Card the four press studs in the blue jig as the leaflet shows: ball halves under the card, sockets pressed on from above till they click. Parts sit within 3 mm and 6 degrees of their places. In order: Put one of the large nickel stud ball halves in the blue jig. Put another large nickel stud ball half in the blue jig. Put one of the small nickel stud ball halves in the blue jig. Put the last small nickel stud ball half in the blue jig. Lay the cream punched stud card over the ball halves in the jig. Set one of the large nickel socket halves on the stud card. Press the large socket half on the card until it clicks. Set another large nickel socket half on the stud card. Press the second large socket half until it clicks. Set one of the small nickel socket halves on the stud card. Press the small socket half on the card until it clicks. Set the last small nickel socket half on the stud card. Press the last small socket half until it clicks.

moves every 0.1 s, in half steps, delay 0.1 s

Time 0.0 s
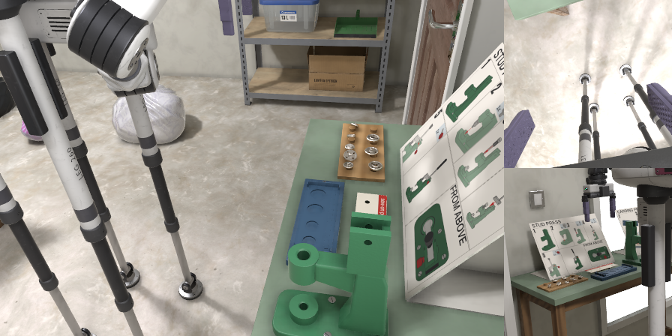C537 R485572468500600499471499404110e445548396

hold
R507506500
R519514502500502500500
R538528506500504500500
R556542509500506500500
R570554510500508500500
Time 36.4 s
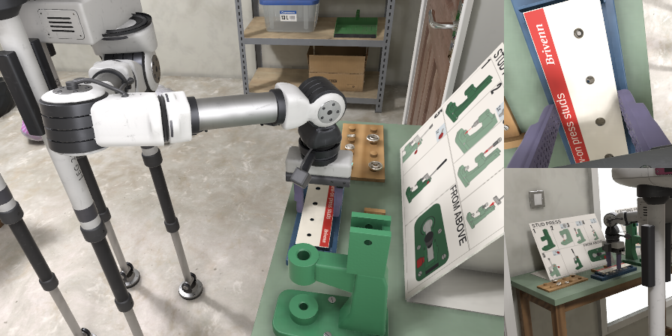C537 R518640401500600500403500524057e430573384

R500510500
R500510500
R500510500
hold
hold
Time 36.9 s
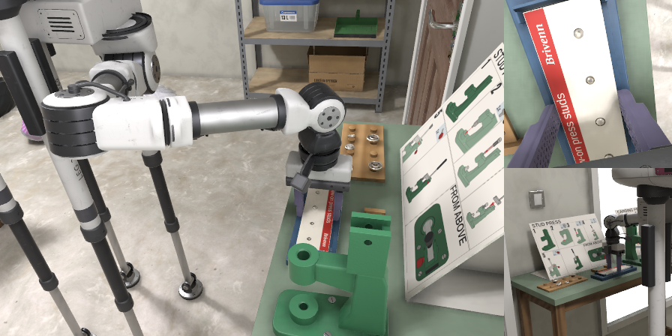C537 R518643401500600500403500524057e430574383

hold
R500500500500500500510
R500500500500500500508
hold
hold
hold
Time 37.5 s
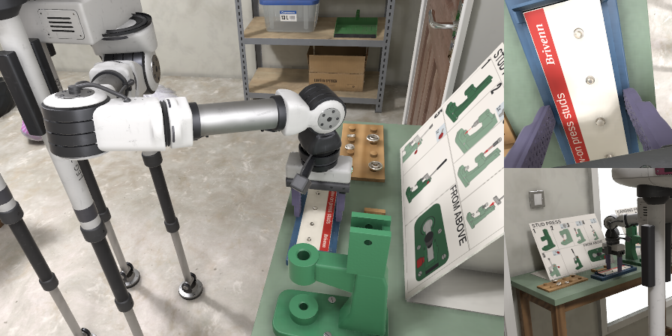C537 R518643401500600500403500524067e430574383

hold
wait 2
R500486500
R505472504500500500474
R522460521
R541462541
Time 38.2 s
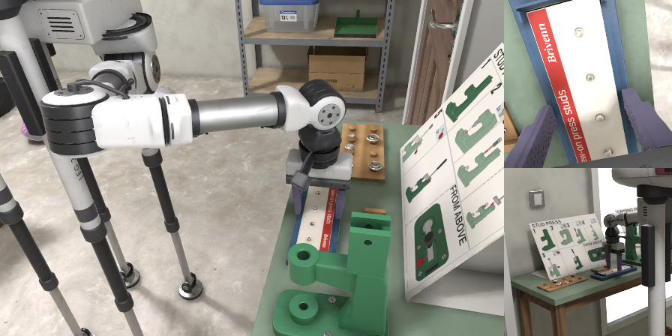C537 R519641401500600500403500524065e431573384

R561474561
R571488571
R576496578
R576500578
R578500576
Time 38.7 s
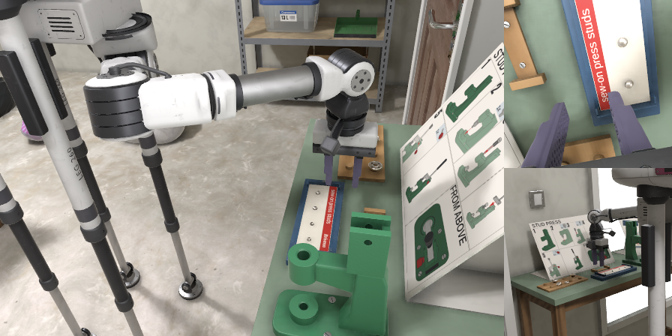C537 R533635416500600500403500524039e448570387

R576502575
R568508569
R558514559
R538520539
R520524520
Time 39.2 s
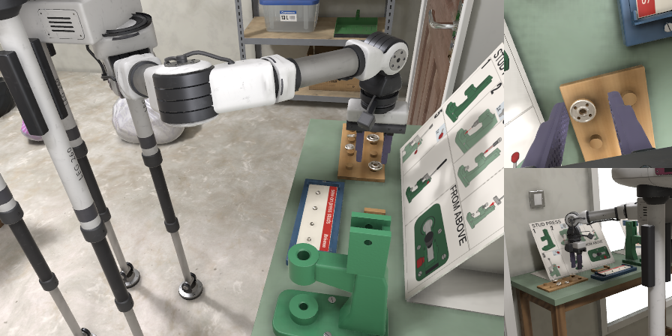C537 R551636434500600500403500524039e470572396

R508516506
hold
R500500500
hold
hold
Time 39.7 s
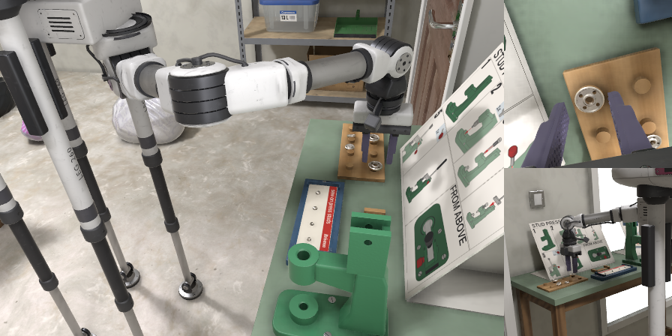C537 R554640437500600500403500524039e473573398

hold
R500510500
R499518502
R499520502
R499512502
R498506499
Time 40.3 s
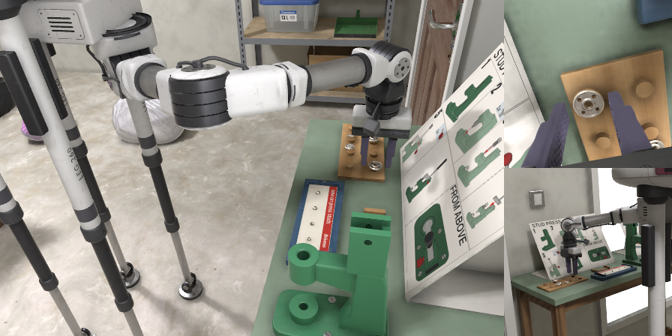C537 R554642437500600500403500524039e473575398

hold
hold
R500500500500500500486
hold
hold
hold
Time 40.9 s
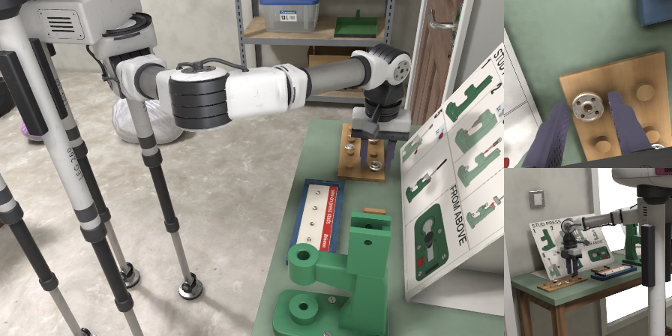C537 R554643437500600500403500524039e473575397

hold
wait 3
R500486500
R495470496
R474462485
R449464471
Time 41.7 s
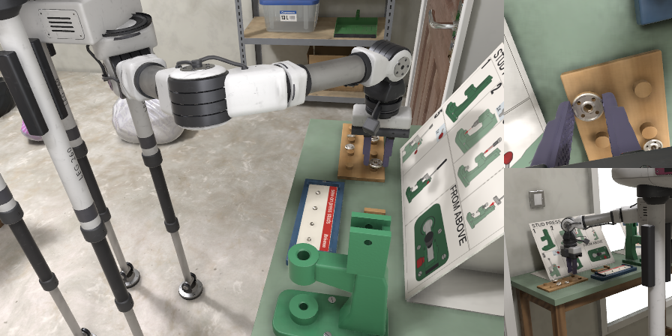C537 R554640436500600500403500524029e473574397

R427474457
R414488448
R408498446
R408502446
R416508452
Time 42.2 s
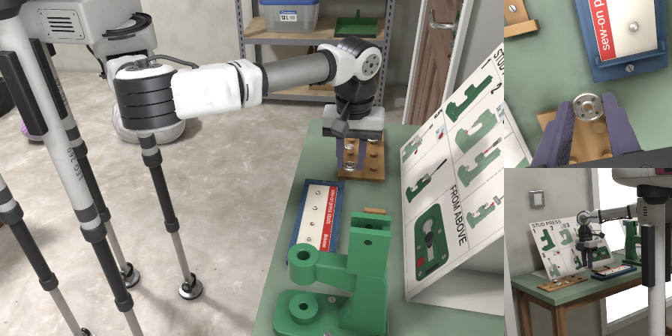C537 R535635426501600500403501524029e453569389

R431514458
R455522473
R476524485
R492516494
hold
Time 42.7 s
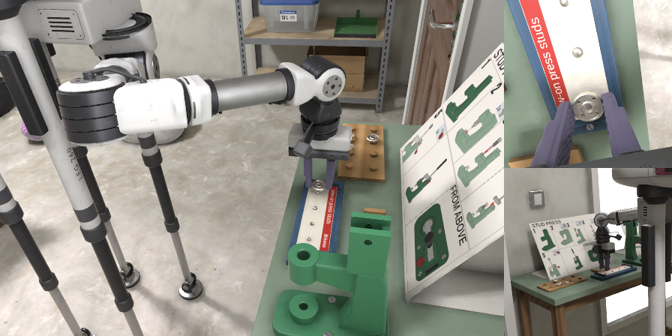C537 R520639417500600500403500524029e437571385

hold
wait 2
R500508500
R500514500
R500514500
R500508500
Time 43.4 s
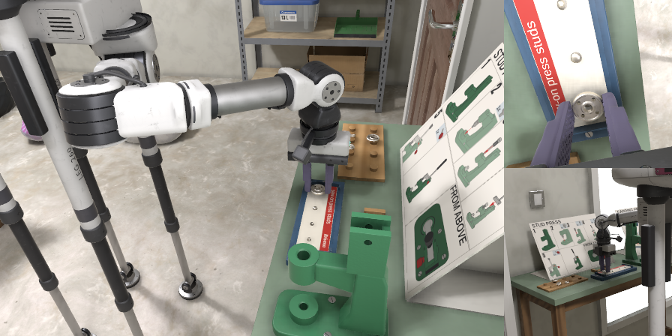C537 R520641417500600500403500524029e437572385

R500504500
hold
hold
R500502500500500500510
R500502500500500500507
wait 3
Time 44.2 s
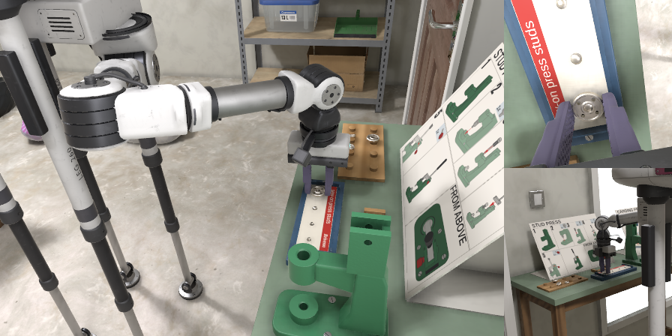C537 R520642417500600500403500524034e437572385

hold
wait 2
R500490500
R500480500500500500464
R500482500
hold
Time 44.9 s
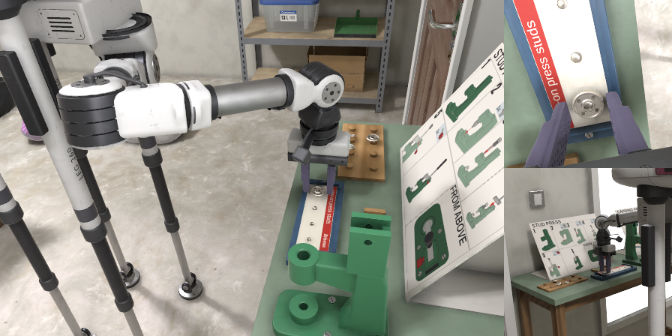C537 R520640417500600500403500524036e437571385

hold
hold
hold
hold
hold
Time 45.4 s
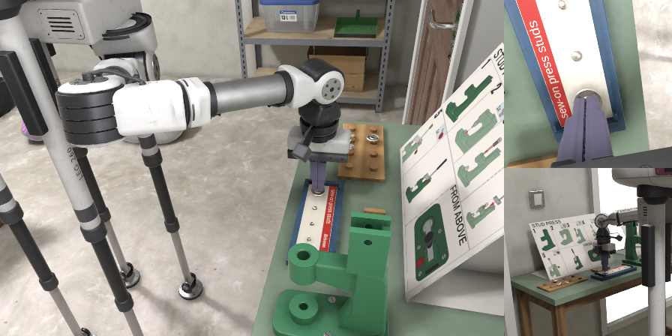C537 R520639417500600500403500524000e437571385

hold
R500506500
R500510500
R500512500
R500508500
R500506500
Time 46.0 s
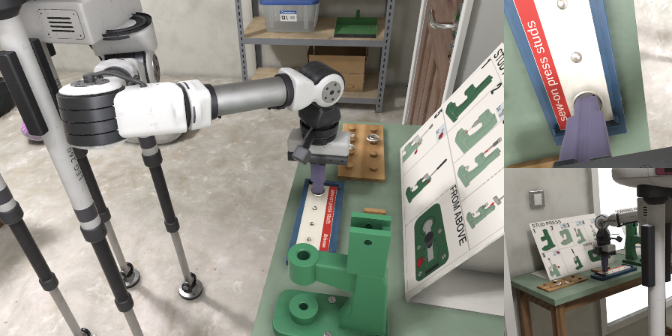C537 R520641417500600500403500524000e437572385

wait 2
R500512500
R500520500
R500526500
R500534500
R500534500
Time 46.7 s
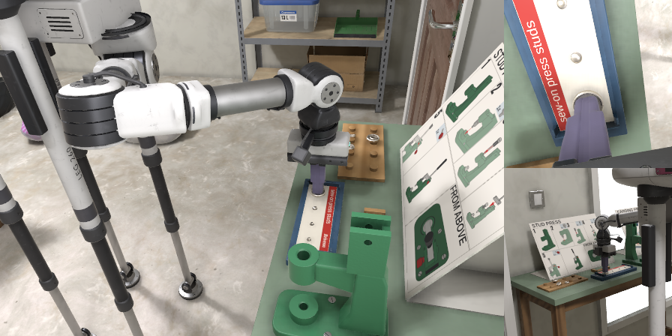C537 R520641417501600500403501524000e437572385

R500536500
hold
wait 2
R500512500
R505488504502500501539
R521470526
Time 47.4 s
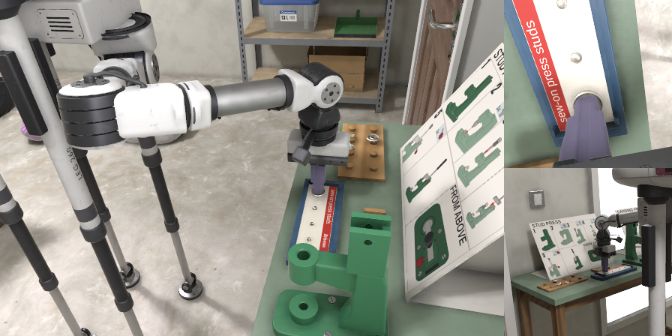C537 R520641417500600500403500524000e437572385

R541458551
R557470571
R565488577
R566498582
R566498582
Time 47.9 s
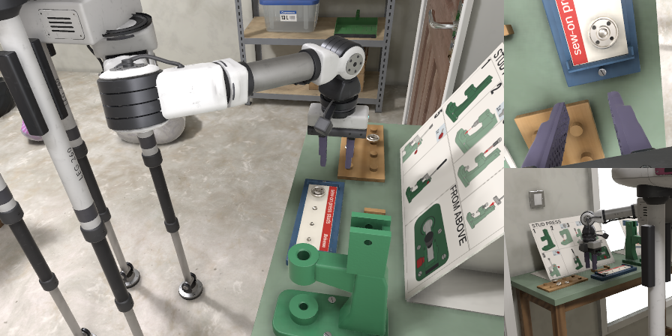C537 R532635431500600500403500524039e451569389

R567498583
R567500581
R567502581
R565504579
R559508572
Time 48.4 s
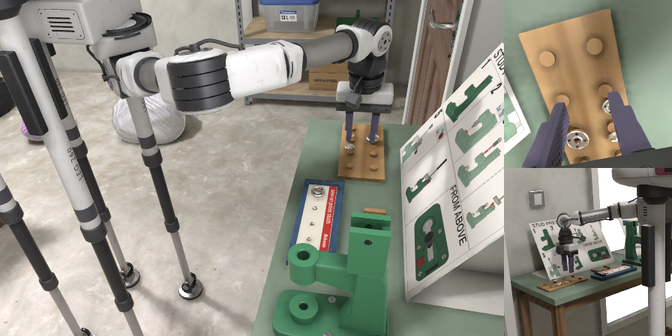C537 R549635452500600500403500524039e474569400

R548514559
R531522539
R517524520
R505516506
hold
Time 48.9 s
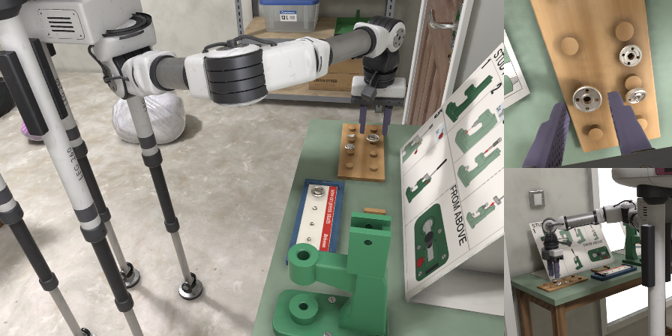C537 R559639463500600500403500524039e487572409

hold
hold
hold
R500510500
R500520500
R500522500
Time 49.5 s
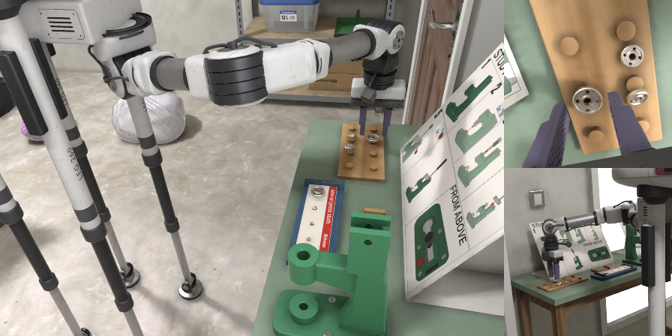C537 R558641463500600500403500524039e487573409

R500514500
hold
hold
R502500501500500500487
hold
R500500500
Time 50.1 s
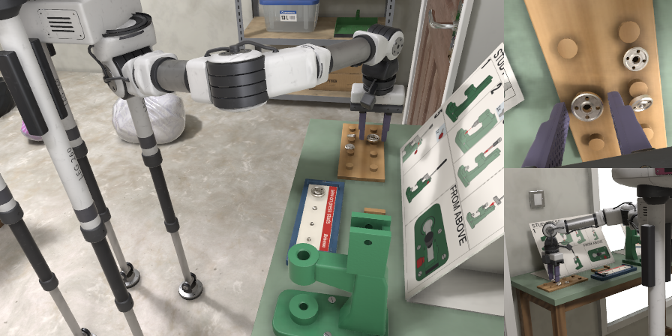C537 R558643463500600500403500524039e487574409

hold
hold
hold
R500484497
R494466491
R477458468
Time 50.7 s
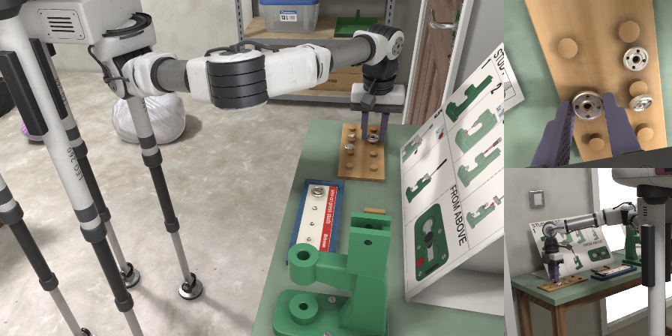C537 R558642463500600500403500524029e487574409

R457464440
R443478417
R434490408
R431498403
R431500403
